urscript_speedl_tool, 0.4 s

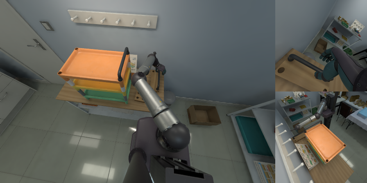R 241 779 678, 2 99 11, 99 0 -14, 50, tips 15 14 124, 21 79 125, 4 79 125, -13 80 121, -27 82 109. Base. Camera 958, 0 88 48, 100 0 0

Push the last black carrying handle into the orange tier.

speedl(in_tool([0.000, 0.011, 0.071, 0.00, 0.00, 0.00]), a=5)
rq_move(121)
set_thumb([0.000, 0.000, 0.000])
set_index([0.000, 0.000, 0.000])
set_middle([0.000, 0.000, 0.000])
set_ring([0.000, 0.000, 0.000])
set_little([0.000, 0.000, 0.000])
set_base([0.000, 0.000, 0.000])
